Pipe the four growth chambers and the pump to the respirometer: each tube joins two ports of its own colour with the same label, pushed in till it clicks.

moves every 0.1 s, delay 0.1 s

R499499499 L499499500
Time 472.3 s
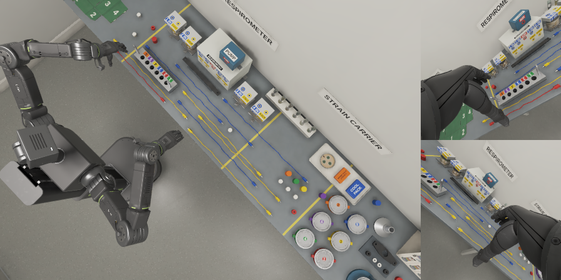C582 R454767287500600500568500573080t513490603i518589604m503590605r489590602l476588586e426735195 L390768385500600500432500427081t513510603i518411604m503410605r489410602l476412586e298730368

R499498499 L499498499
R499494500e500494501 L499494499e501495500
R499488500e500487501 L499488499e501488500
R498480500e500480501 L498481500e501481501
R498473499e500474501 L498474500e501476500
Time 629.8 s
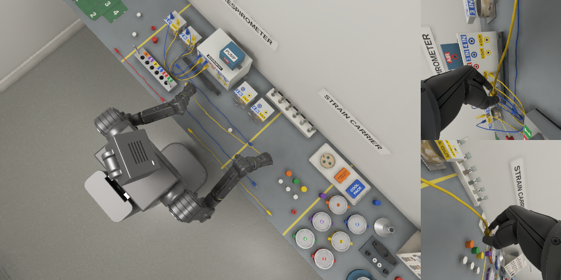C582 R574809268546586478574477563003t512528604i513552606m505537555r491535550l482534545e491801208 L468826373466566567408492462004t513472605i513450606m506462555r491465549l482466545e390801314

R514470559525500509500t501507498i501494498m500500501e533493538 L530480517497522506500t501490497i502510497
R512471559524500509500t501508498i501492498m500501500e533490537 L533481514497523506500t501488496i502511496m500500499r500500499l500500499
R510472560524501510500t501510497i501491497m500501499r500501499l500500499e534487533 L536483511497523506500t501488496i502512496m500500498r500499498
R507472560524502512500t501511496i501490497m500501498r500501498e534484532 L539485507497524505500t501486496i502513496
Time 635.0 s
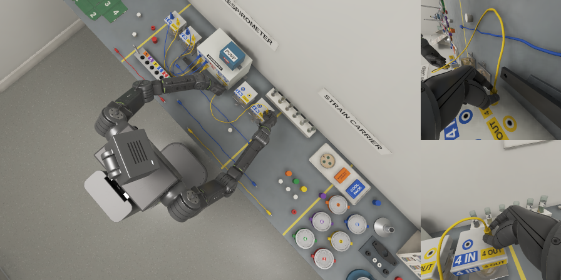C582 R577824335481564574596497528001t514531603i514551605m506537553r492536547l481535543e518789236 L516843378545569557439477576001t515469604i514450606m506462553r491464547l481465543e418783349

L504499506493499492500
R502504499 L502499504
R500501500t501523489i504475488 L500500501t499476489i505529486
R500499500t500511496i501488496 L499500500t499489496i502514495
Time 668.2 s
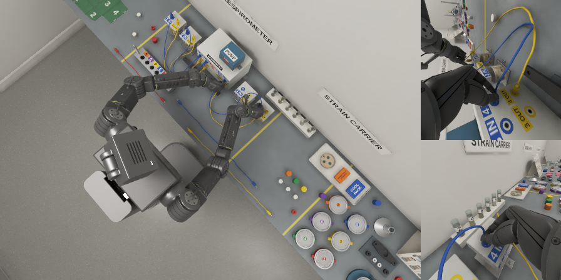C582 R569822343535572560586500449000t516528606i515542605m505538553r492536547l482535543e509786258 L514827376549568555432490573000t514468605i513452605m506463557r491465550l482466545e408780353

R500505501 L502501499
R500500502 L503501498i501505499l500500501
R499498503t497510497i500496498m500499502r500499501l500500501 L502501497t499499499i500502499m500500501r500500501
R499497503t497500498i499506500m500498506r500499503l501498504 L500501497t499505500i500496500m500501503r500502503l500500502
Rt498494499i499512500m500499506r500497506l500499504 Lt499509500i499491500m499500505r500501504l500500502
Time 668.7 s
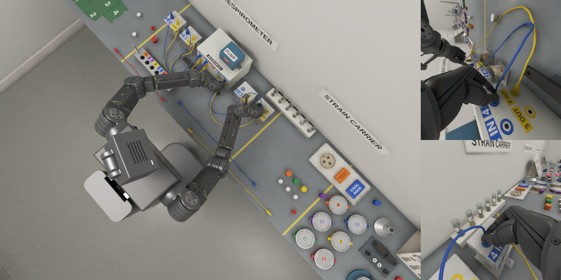C582 R569821343535572559586500449000t515529606i514544606m505538553r492536547l482535543e509786258 L514827376549568555432490573000t514469605i514453605m506463557r491465551l482466546e408781353

R499496500500499500500t498492499i499512499r500498507 L497499497t499509500i499491500m500500502r500501504
R499489494500498501500t499493500i499510499m500500502l500500501 L491493491500499500500t499506500m500500502r500500502l500500501
R499480489500495501500t500497500i500504500m500500502l501499503 L482487484500497500500t500502500r500500501l500500501
R503469483500489503500m500500503e516505474 L474483479500494500500
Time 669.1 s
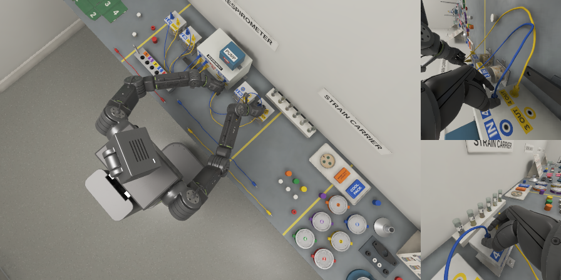C582 R569820344534573559586500449011t513523604i513556605m505537559r492533555l482534547e508786258 L514827375549568555432490573012t513478605i513444605m506463561r492466555l482466548e407781353

R508462480500482504500i500499500e524503466 L468482477500490501500
R514461479499477504500m500500502e531499462 L467485480500488501500
R517464479499474504500 L469488484500486501500
R518468479499473503500 L471492489500485501500
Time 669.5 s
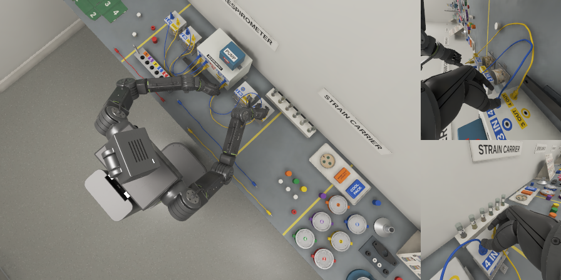C582 R570810339522574563593504463012t513522604i513557605m505536562r492533555l482533550e514788248 L505822369544568559427489567012t513478605i513443605m506463562r492466555l482466549e397783350

R517472479499473503500 L472494491500484501500
R516477476499473501500 L472496493500483501500
R516482473499473500500 L472498494500482501500
R514488469499473498500 L472500495500481501500
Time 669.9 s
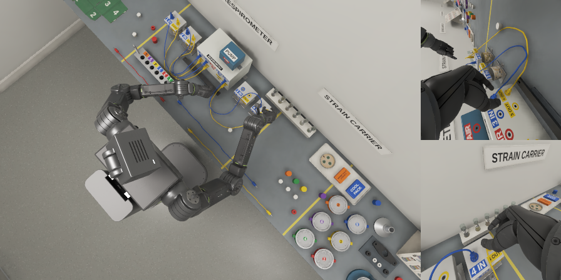C582 R575802333502576565599506490012t513522604i513557605m506536562r492533555l482533550e524785237 L496820366533569565417489554012t513478605i513443605m506463562r492466555l482466549e390787344

R513494464499473496500 L471502495500480501500
R509504456498475493500 L469503495501479500500
R504513449498476490500e511486439 L468505494501478500500
R498523442497479486500e503487433 L467507494501478500500
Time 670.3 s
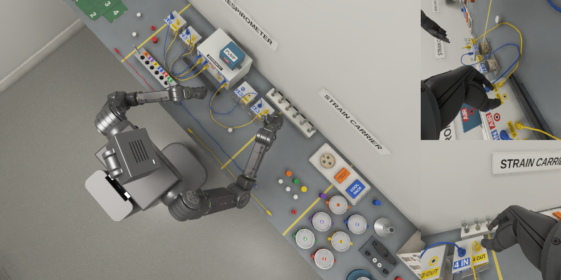C582 R579799322486577562598503519012t513522604i513557605m506536562r492533555l482533550e531781223 L487820365518570570408488536012t513478605i513443605m506463562r492466555l482466549e384791336

R493531438497481484500 L467508494501478500500
R488537437496484482500 L467509495501479499500
R485540437495487482500 L468509495501480499500
R481541438494490481500 L469510495501481499500
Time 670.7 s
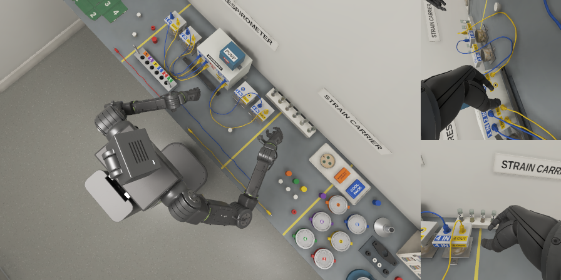C582 R578808304486582556591488539012t513522604i513557605m506536562r492533555l482533550e531777201 L476823363502569572402488514012t513478605i513443605m506463562r492466555l482466549e380795325

R478541439493492481500 L470510495502481499500
R476540442491493481500 L470511495502482499500
R476538446490495481500 L472510495502483499500
R479530456490497484500 L476509496501486499500
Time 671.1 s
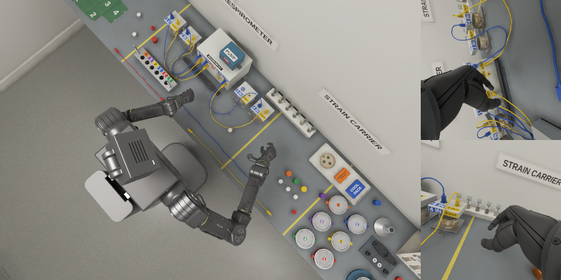C582 R573821285499587550583473549012t513522604i513557605m506536562r492533555l482533550e522776185 L466826362488568572401490493012t513478605i513443605m506463562r492466555l482466549e376797314

R483522468492498488500 L482507497501490499500
R490513481494499493500 L489504498
L494502499
hold
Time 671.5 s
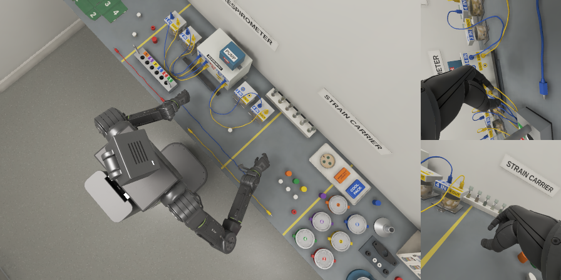C582 R568829273510590542577466554012t513522604i513557605m506536562r492533555l482533550e513778177 L460828361480568571402491481012t513478605i513443605m506463562r492466555l482466549e374797307

R499500499 L499500500500499500500
hold
hold
hold
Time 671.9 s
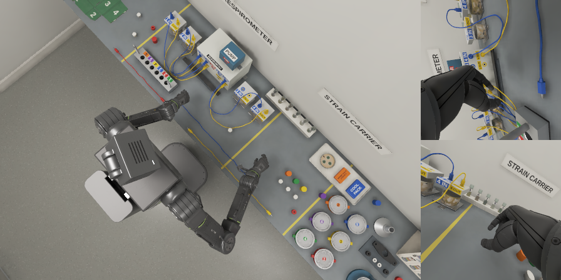C582 R568830272511591540577466555012t513522604i513557605m506536562r492533555l482533550e512778177 L460828361479568571402491480012t513478605i513443605m506463562r492466555l482466549e374797306

hold
R498500500 L499500500
R498500501 L498500501
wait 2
L499500500
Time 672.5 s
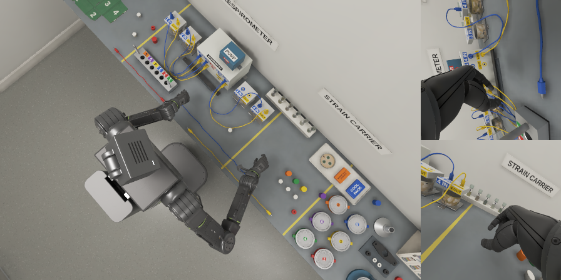C582 R567830272511591540577466555012t513522604i513557605m506536562r492533555l482533550e512778177 L459828361479568571402491480012t513478605i513443605m506463562r492466555l482466549e374797306

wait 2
B500497500
B500489500
B500478500
B500466501
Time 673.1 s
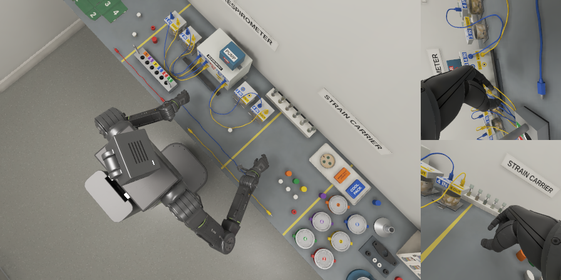C582 R568830271511591540576466555012t513522604i513557605m506536562r492533555l482533550e513778176 L460829360479568571402491480012t513478605i513443605m506463562r492466555l482466549e375797305

B500456501
B500448501
B500443500
B500440501
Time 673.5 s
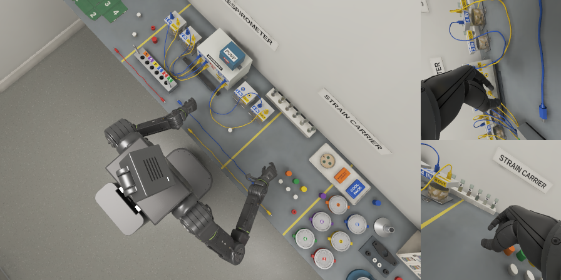C582 R580830259511591540576466555012t513522604i513557605m506536562r492533555l482533550e525778163 L472828347479568571403491479012t513478605i513443605m506463562r492466555l482466549e387797292

B500441501
B501444501
B501449500
B500457500
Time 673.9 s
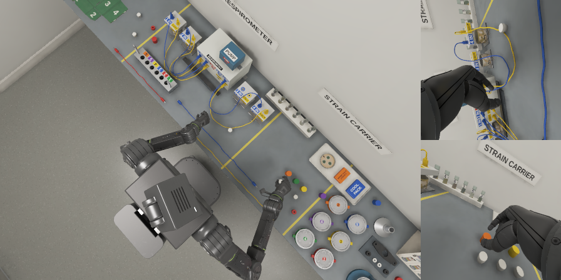C582 R597830240511591540576466555012t513522604i513557605m506536562r492533555l482533550e542778146 L489828329479567571403491479012t513478605i513443605m506463562r492466555l482466549e404797274

B500467501
B500479501
B500490500
hold
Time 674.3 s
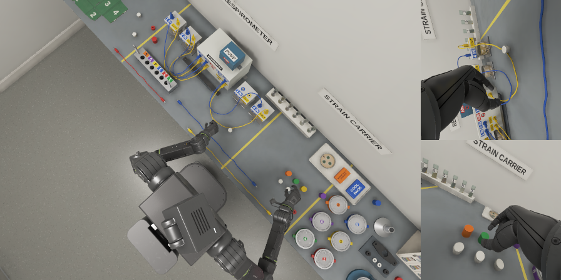C582 R608830230511591541576466555012t513522604i513557605m506536562r492533555l482533550e553778135 L499828318478567571403491479012t513478605i513443605m506463562r492466555l482466549e414797264

hold
hold
hold
hold
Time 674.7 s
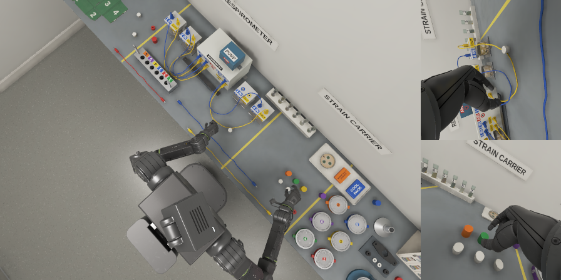C582 R607830230511591540576466555012t513522604i513557605m506536562r492533555l482533550e553778135 L499829319479568570403491479012t513478605i513443605m506463562r492466555l482466549e414797263

hold
hold
hold
R495499496498500497500 L496494499500498500500
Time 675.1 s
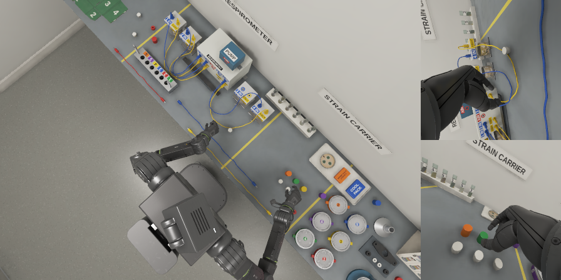C582 R608830230511591540576466555012t513522604i513557605m506536562r492533555l482533550e553778134 L500828318479568571403491479012t513478605i513443605m506463562r492466555l482466549e415797263

R492500491495501494500 L493488498501496499500
R485501484491501489500 L488486496501492499500
R480502478487502485500 L483487494502489499500
R476503474484502483500 L480491494502487499500
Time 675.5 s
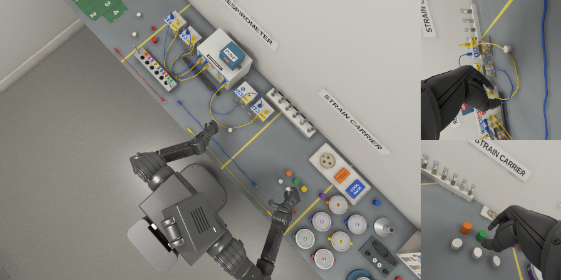C582 R606830228516592536575465556012t513522604i513557605m506536562r492533555l482533550e550779133 L498826318477567570403492476012t513478605i513443605m506463562r492466555l482466549e414797262

R476503472482503482500 L478495494502487499500
R476504473481503483500 L478501494502486499500
R476506474480504484500 L478505495501487499500
R477507475479504486500 L478508495501487499500
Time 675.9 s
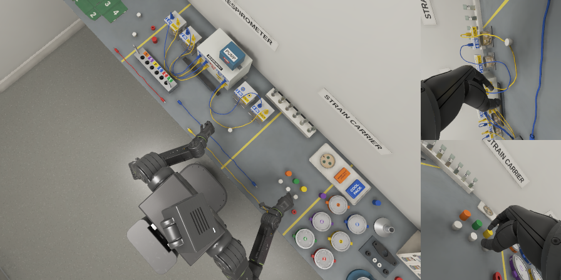C582 R600832219533592519569462561012t513522604i513557605m506536562r492533555l482533550e538783130 L492824316468566568407494463012t513478605i513443605m506463562r492466555l482466549e414797255

R477508477478504488500e474505498 L477511496501487498500
R478509478477504489500 L477514497501487498500
R479509479476504491500 L478516497501488498500
R480509480475504493500 L478518497501489499500
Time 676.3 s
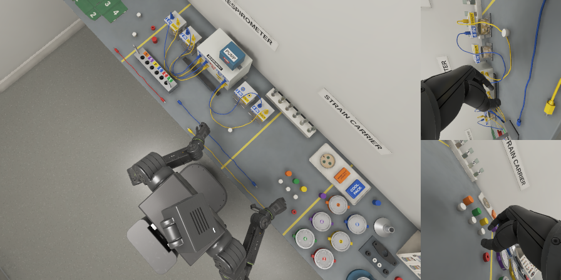C582 R593834211547588497567467567012t513522604i513557605m506536562r492533555l482533550e528784129 L484827314460567563414496450012t513478605i513443605m506463562r492466555l482466549e412796248

R481509481474504494500 L478519497501489499500
R482510482474505496500 L479521497501489498500e494496493
R483512482474505496500 L479524497501489498500e492496501
R484517482475505497500 L480529498501490498500e493497503
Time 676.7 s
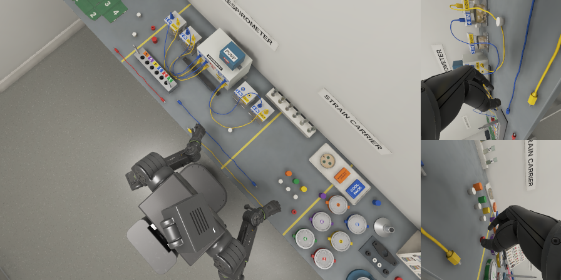C582 R587837203552581472568481571012t513522604i513557605m506536562r492533555l482533550e524786131 L478833313454567559420498440012t513478605i513443605m506463562r492466555l482466549e411795243

R485523484477504498500 L481533499501491498500e497499499
R489525488483503499500 L486532499501493499500e502501497
R493523492489502500500 L491528499500495499500
R496516496494501500500 L496518499
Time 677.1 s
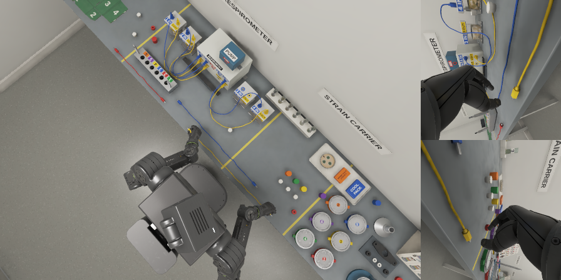C582 R583843198553569451571496570012t513522604i513557605m506536562r492533555l482533550e521790134 L472842313449567555427500432012t513478605i513443605m506463562r492466555l482466549e410795243

hold
L499504500
hold
hold
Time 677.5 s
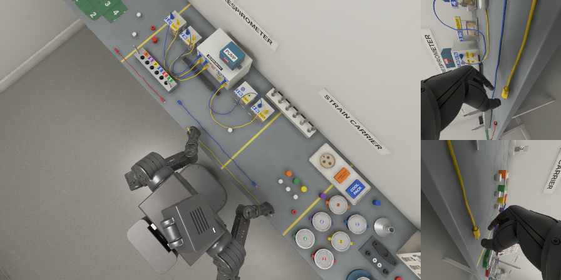C582 R582847196552567447572500570012t513522604i513557605m506536562r492533555l482533550e520791136 L471847312449567553428500430012t513478605i513443605m506463562r492466555l482466549e411795243

hold
hold
hold
R501500500
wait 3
R500506500 L500505499
R500511500500501500500 L501511499
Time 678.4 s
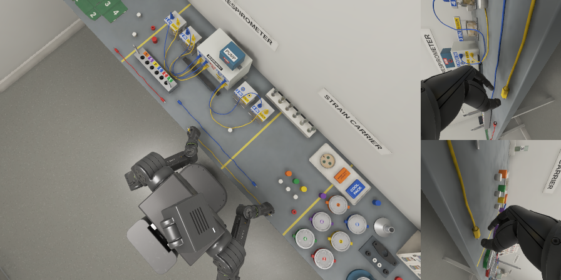C582 R582847196552567447572500570012t513522604i513557605m506536562r492533555l482533550e520791136 L471847312449567553428500430012t513478605i513443605m506463562r492466555l482466549e411795243

R500517500 L501516499500500501500
R500519500 L501518500
R500517500 L500516500e503502506
R500513500 L500512500e500501508
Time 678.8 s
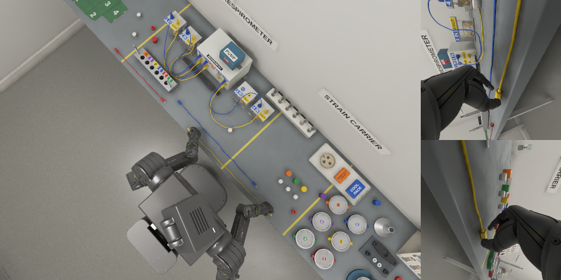C582 R583852196552567446572500569012t513522604i513557605m506536562r492533555l482533550e520792138 L471852312448567553428500430012t513478605i513443605m506463562r492466555l482466549e412796243

L499507500e499500508
hold
Rt501504499i500498500
Rt502508498i501494499m500500498r500501498l500500499 Lt500496500i500502500l501501501
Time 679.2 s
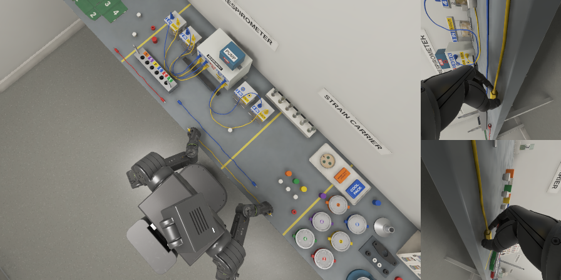C582 R583854196552566446572500569012t511522604i512557605m506536562r492533555l482533550e520793139 L471854312448567553428500430012t512478605i513443605m506463562r492466555l482466549e412796245

R500502500t502513497i502489497m500500497r500500497l500500498 Lt500494500i500504500
L500501500t501494500
Rm500500497r500500498l501500498 Lt501494500i501505500
Rr500500498l501500498 Lt501494500i501506500
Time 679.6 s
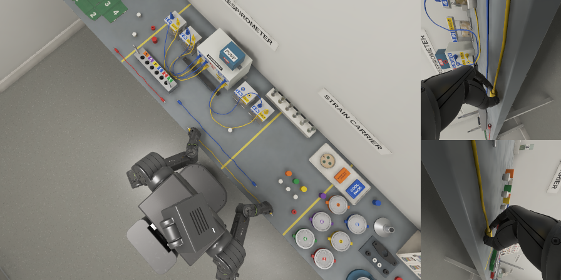C582 R583854197552566446572499569003t512529603i513554604m506536559r492533553l482533548e520793139 L471854312448567553428500430006t512473605i512444606m506464562r492466555l482467550e412796246

Rm500500497r500500498 L500501500500500500500t501494500i501507500
Ri501490498r500500498l500500498 Lt501496499i501505499
Rm500500497r500500498l500500498 Lt501492497i501509497m500500499r500500499l500500499
Lt502488495i502513495m500500497r500500497l500500498
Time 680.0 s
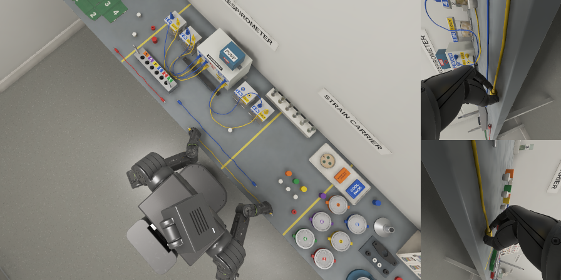C582 R583854197552566446572499569003t512530603i513554605m506536556r492533550l483533546e520793139 L471854312448567554428500430004t512471605i512445606m506464562r492466555l482467550e412796246

Rt501507498i502490497m500500498r500501498l500501498 Lt502488495i503514495
Lt501488496i502514496m500500497l501500498
Lm500500497r500500498l501500498
Ri502489497m500501499r499501499l500501499 L499500499r500500498
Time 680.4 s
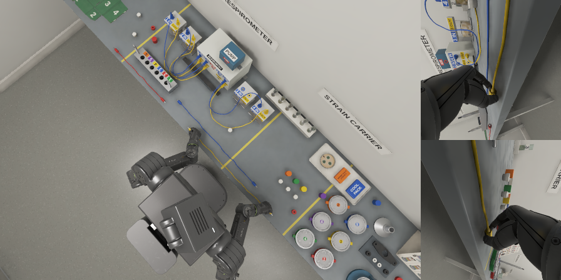C582 R583854197552566446572499569002t512530603i513554605m506536554r492534548l482534544e520793139 L471854312448567554428500430002t512469604i513447606m506463559r492466553l482467547e412796246

R499499499 L499496499
R499496499 L499490499m500500497r500500498l500500498
R501487500501500501500 L500477499500501500500t501490496i502512496r500500498
R503478502503500501500t500506498i501493498r500501499e506495491 L502465498501502500500t501493498i501508498r500500498
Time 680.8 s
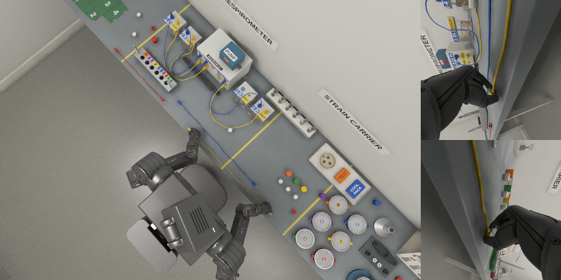C582 R583853196552567446572500569002t513529603i513552605m506537553r491535547l482535543e520793139 L471852312448567553428500430002t512469605i513447606m506463555r492467550l482467545e412796245

R507466507506500501500t500503499i500497499r500501500e510493490 L504452495502504500500t501494498i501506498m500499499r500499499l500499499
R512457513509500502500t500502500i500498500m500500501r500500501l500500501 L507443492503507500500t501493498i501507498m500500501l500499500
R518451520513499503500m500500502r500500502 L512440488504511500500t500491498i501508498m500500501r500498500
R524448527517499503500l500499502 L517442486506514501500t500490497i501509497
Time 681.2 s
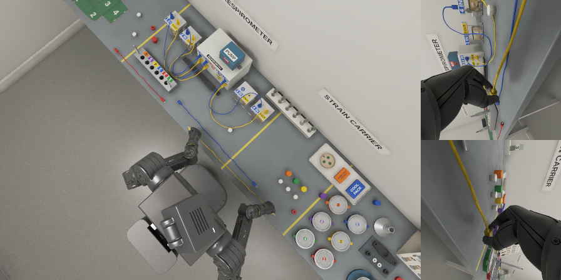C582 R585843199551571451572496569004t513528604i513553605m506537553r492535548l482535543e522791136 L472838310451566557425501434003t513470605i513447605m506463555r492466549l482466544e408794244

R528448532520499504500t500504499i500496499m500500502 L522448485507517501500t501489497i502511497m500499499r499499499l500499499
R531449536522499504500r500500501 L526455484507519501500t501488496i502512496m500499498e492497510
R532451538523499504500 L530463486506519501500t501487495i502513496r500499498e496500514
R531455539523498504500t500504499 L531469488506519501500l500500499
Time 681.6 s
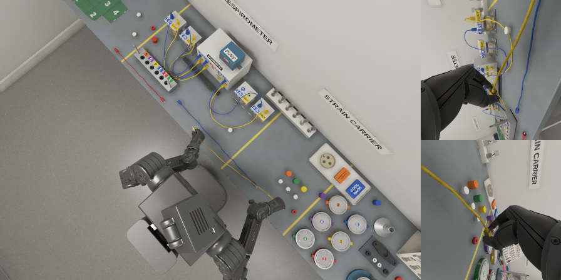C582 R594828209547582467572485568003t513529604i513553605m506537556r492535549l482534545e528790137 L480822306462561569414504449002t512470605i513447605m506462554r491465548l482465544e404792245

R525463534520499504500 L528477491505516501500
R519472526515499503500 L522483494504512500500
R511483515 L513490496502507500500t501490497i502511497
R505491508 L506495498t500493498i501508498
